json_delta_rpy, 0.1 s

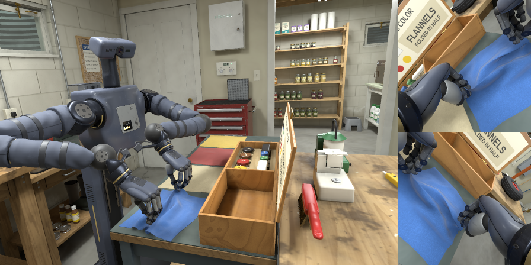R 435 -331 24, 3 1 -100, 96 28 4, 0, tips 15 43 120, 25 45 123, 5 48 124, -13 53 122, -28 55 109. L 431 -146 24, 4 0 -100, -98 20 -4, 0, tips 16 -32 124, 21 -46 124, 4 -42 123, -13 -47 121, -28 -49 109. Base. Camera 854 -855 432, -41 88 -25, 91 41 -7

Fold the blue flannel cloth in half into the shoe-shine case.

{"right": {"position": {"x": -1.6, "y": 0.1, "z": -0.8}, "grip": 0.32, "thumb": {"thumb_x": -0.7, "thumb_y": -8.7, "thumb_z": 1.0}, "index": {"index_x": 0.7, "index_y": 8.5, "index_z": 0.6}, "middle": {"middle_x": -0.5, "middle_y": 9.9, "middle_z": -1.0}, "ring": {"ring_x": 0.5, "ring_y": 4.8, "ring_z": -1.1}, "little": {"little_x": 0.4, "little_y": 4.8, "little_z": -0.8}}}
